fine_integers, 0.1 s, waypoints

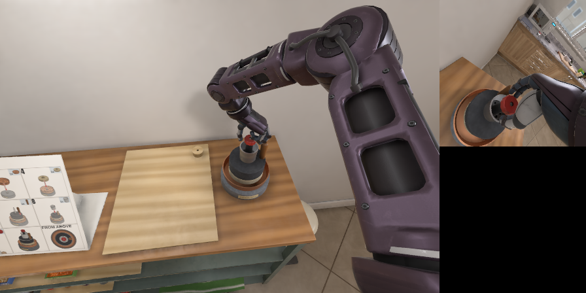R 541 -156 220, 1 9 -100, -16 -98 -9, 45, tips 12 10 104, 20 68 105, 5 68 105, -8 34 55, -18 33 50. Base. Camera 130 -12 664, 66 -8 -75, -13 -99 0
54115,-15594,21956,-30430,2401,-54,4468,1205,1049,10420,1990,6795,10522,493,6758,10472,-802,3380,5539,-1756,3292,5008,0,0,0

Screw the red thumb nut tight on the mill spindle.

53017,-15550,25359,-30501,936,-397,4467,1189,992,10421,1988,6823,10519,495,6789,10468,-803,3379,5523,-1729,3301,5049,23,-14,-5
